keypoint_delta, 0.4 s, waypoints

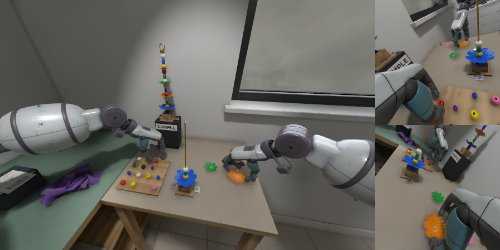R 214 451 362, 0 100 1, -78 -1 63, 40, tips 22 17 145, 22 100 147, 9 54 93. L -152 422 439, 7 99 -12, -86 0 -51, 13, tips 21 -35 153, 23 -82 155, 9 -55 93. Base. Head 10 30. Camera 1269, 0 50 87, 100 0 0

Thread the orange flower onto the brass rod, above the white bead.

R500511500503500497496500502t500499501i500500500m500500500 L500500500504500502496500498t500500500i500500500m500500499 B500500500
